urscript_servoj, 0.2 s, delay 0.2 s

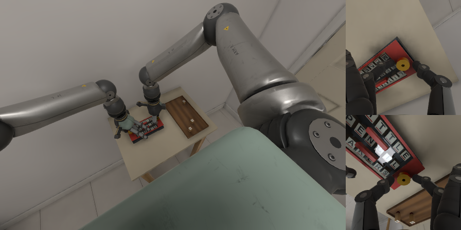R joints 102 26 -131 100 -53 5 -162, 512 -170 864, -1 0 -100, 80 -59 0, 36, tips 0 -28 145, 23 98 133, 0 26 146, -23 101 131. L joints 85 7 -106 82 -73 -2 34, 512 -3 864, -1 0 -100, 66 75 0, 35, tips 0 27 145, 23 -101 131, 0 -25 146, -23 -102 129. Torso joints 784. Base. Head -31 56. Camera 117 -38 1499, 48 -29 -83, -52 -85 0
servoj([1.7724, 0.4473, -2.2915, 1.7412, -0.9234, 0.0803, -2.8235]) # right
rq_move(182) # right
set_thumb([0.000, -0.028, 0.145]) # right
set_index([0.023, 0.098, 0.133]) # right
set_middle([0.000, 0.026, 0.146]) # right
set_ring([-0.023, 0.101, 0.131]) # right
servoj([1.4872, 0.1278, -1.8517, 1.4342, -1.2709, -0.0410, 0.5878]) # left
rq_move(185) # left
set_thumb([0.000, 0.027, 0.145]) # left
set_index([0.023, -0.101, 0.131]) # left
set_middle([0.000, -0.025, 0.146]) # left
set_ring([-0.023, -0.102, 0.129]) # left
set_torso([0.784])
set_base([0.000, 0.000, 0.0000])
set_head([-0.5479, 0.9724])

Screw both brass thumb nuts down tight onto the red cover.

servoj([1.7715, 0.4479, -2.2933, 1.7435, -0.9231, 0.0703, -2.8214]) # right
rq_move(202) # right
set_thumb([0.000, -0.023, 0.145]) # right
set_index([0.023, 0.102, 0.129]) # right
set_middle([0.000, 0.021, 0.146]) # right
set_ring([-0.023, 0.103, 0.129]) # right
servoj([1.4839, 0.1255, -1.8503, 1.4210, -1.2659, -0.0332, 0.5747]) # left
rq_move(204) # left
set_thumb([0.000, 0.022, 0.145]) # left
set_index([0.023, -0.103, 0.128]) # left
set_middle([0.000, -0.020, 0.146]) # left
set_ring([-0.023, -0.102, 0.130]) # left
set_base([0.000, 0.000, 0.0003])
